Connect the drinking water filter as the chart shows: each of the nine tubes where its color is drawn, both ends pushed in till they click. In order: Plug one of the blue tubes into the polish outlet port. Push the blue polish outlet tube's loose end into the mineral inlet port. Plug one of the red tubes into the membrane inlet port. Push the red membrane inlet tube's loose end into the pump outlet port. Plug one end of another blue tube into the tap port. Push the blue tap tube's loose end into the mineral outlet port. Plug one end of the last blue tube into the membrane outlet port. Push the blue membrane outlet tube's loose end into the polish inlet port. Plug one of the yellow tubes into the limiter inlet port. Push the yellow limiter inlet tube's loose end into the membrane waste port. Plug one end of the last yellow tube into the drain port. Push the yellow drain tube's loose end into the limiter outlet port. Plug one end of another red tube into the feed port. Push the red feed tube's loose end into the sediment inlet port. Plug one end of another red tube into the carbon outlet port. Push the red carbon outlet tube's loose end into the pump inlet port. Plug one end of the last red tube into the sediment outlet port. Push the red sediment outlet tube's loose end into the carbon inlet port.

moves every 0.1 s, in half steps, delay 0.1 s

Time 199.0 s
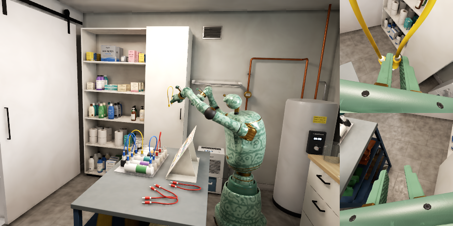C510 R558569795428567483470492595028e627585841 L506556736441549565574501567014e581565654

B502463566
B501468556
B501475544
B501483529
B500492514
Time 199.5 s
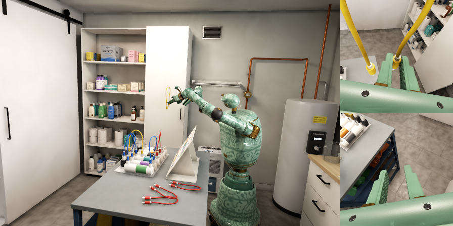C510 R537569785434567466448492585028e593585845 L500556716428549549557501582014e592565653

hold
B500499502
B500498503
B500497505
B500496506
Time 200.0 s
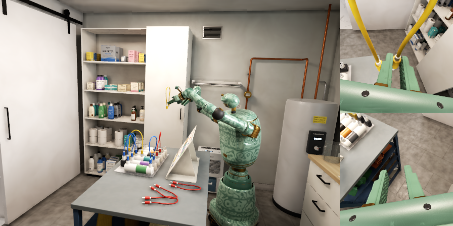C510 R536569783435567465447492584028e591585845 L500556713427549548555501583014e593565653

B500495508
B500495510
B500494512
B500493513
B500492514
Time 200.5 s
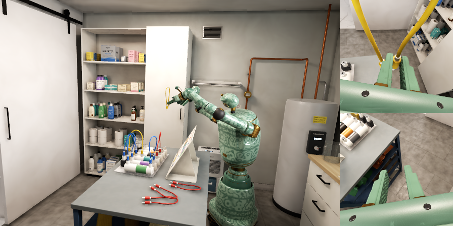C510 R533569781436567463444492582028e586585845 L500556711425549546552501585014e595565653

B501491515
B501490517
B500490517
B500490517
B500490518
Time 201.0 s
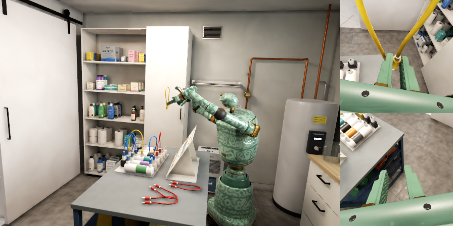C510 R528569778438567459439492579028e578585845 L499556705423549541548501588014e597565653

B500490518
B500490518
B500490518
B500490518
B500490517
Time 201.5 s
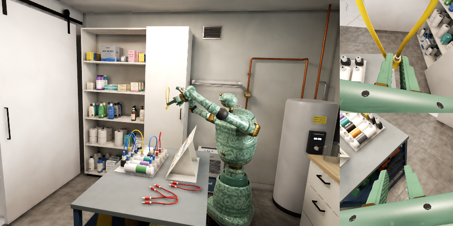C510 R524569774441567455434492575028e568585844 L499556699420549536542501591014e601565653

B500491517
B500491516
B500492515
B501492513
B501493512
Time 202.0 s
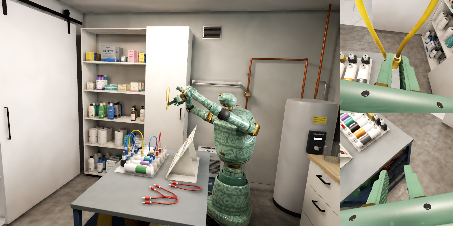C510 R519569769444567452430492571028e560585842 L500556694418549531536501593014e604565654

B500494511
B500495510
B500495508
B500496506
B500497505
